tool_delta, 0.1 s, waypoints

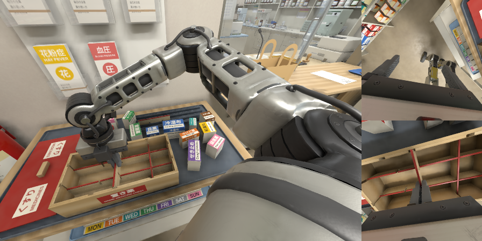R -206 377 230, 1 100 0, 96 -1 28, 3. L -422 270 -163, 0 100 0, 56 0 83, 110. Base. Head -46 41. Camera 465, 0 65 76, 100 0 0

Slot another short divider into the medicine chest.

R500499535500501500497 L500500500 E502500
